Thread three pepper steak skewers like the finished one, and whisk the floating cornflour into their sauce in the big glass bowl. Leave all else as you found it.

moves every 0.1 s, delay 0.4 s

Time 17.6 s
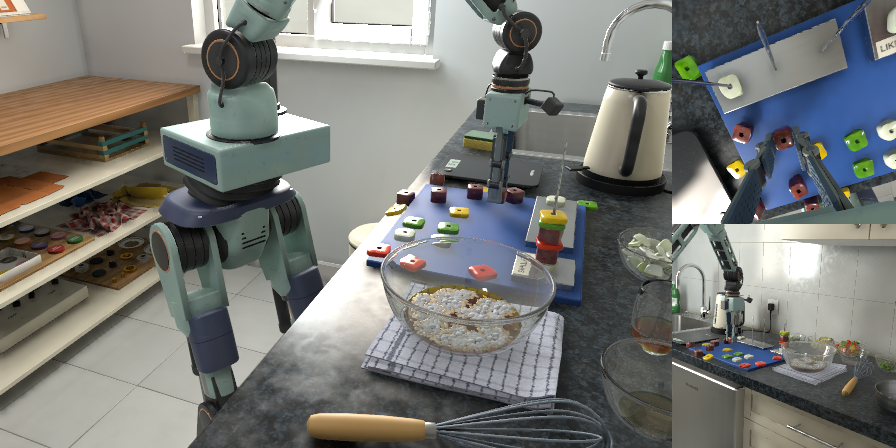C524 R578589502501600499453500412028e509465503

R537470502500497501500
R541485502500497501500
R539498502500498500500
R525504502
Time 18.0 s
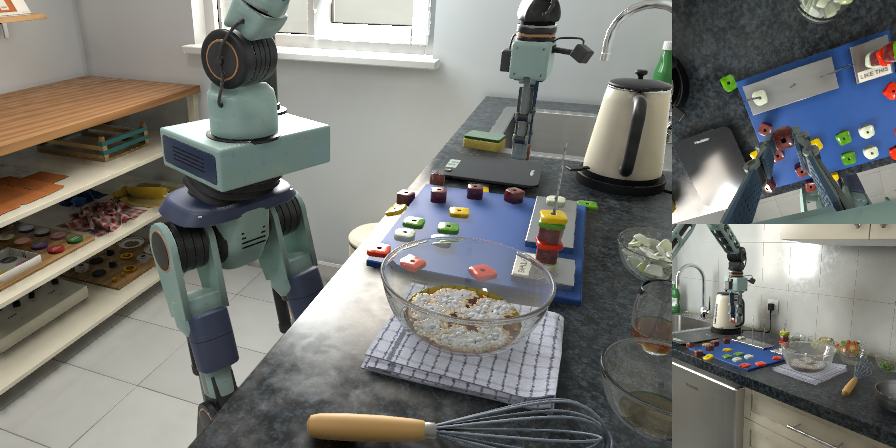C524 R588567503501600499458500409028e507463504

R508504501
R500503499
R500503499
hold
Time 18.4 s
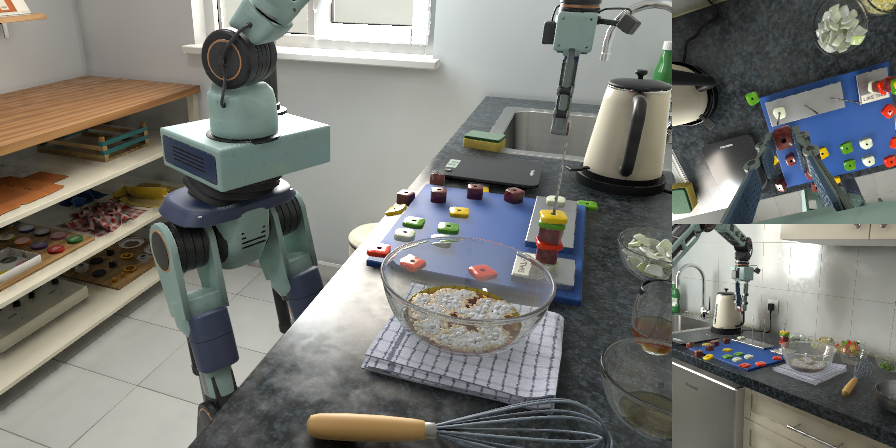C524 R603559503500600499461500408028e519473505

hold
hold
R499505501
R499510501
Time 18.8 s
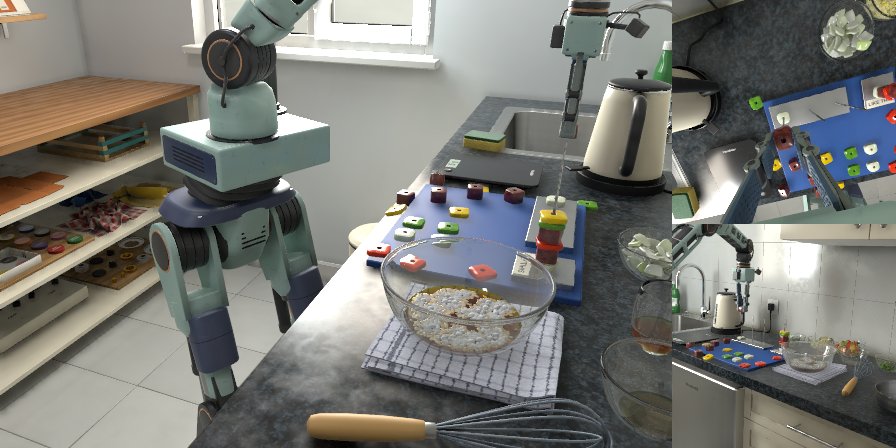C524 R607561503501600499461500408028e520475505

R499514500
R500517500
R500526500
R500535500
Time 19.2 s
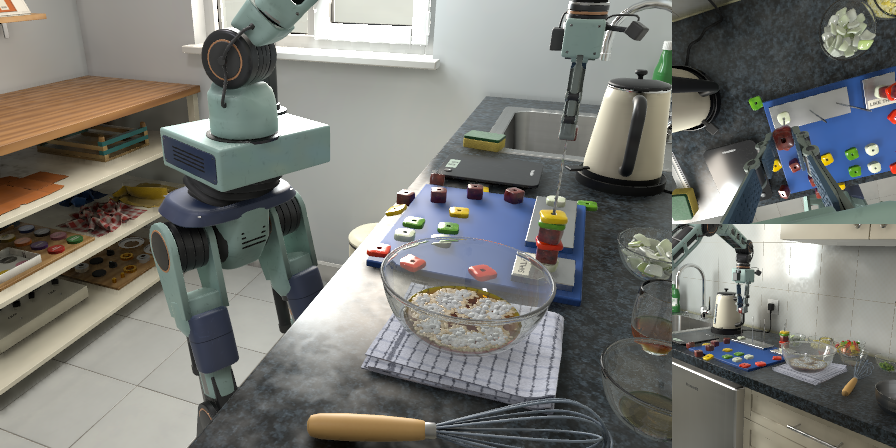C524 R607562504501600499461500408028e520475505

R500540500
R500539500
R499533501
R500525500
